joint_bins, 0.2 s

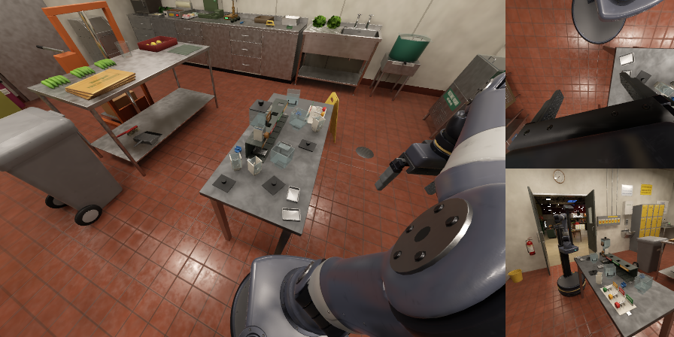R joints 40 -1 90 0 91 -40, 287 -193 411, 0 0 -100, 0 100 0, 110. Torso joints 558. Base. Head 6 50. Camera 17 161 759, 64 6 -77, 10 -100 0

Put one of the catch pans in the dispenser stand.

116 132 130 129 121 141 176 128 128 128 128 128 128
